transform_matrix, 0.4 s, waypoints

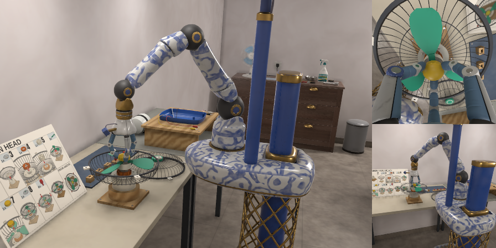R 396 310 167, 1 0 -100, 66 -75 0, 36, tips 0 -26 146, 22 12 145, -22 13 145. Base. Camera -200 1497 682, 28 -92 -28, -95 -30 4
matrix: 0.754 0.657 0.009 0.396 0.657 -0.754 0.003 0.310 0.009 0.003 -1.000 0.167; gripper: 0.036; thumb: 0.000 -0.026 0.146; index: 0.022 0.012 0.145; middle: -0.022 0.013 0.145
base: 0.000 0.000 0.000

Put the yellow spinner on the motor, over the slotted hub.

matrix: 0.989 -0.148 0.006 0.395 -0.148 -0.989 -0.003 0.309 0.006 0.002 -1.000 0.166; gripper: 0.021; thumb: 0.000 -0.006 0.137; index: -0.002 -0.003 0.132; middle: 0.000 -0.003 0.132
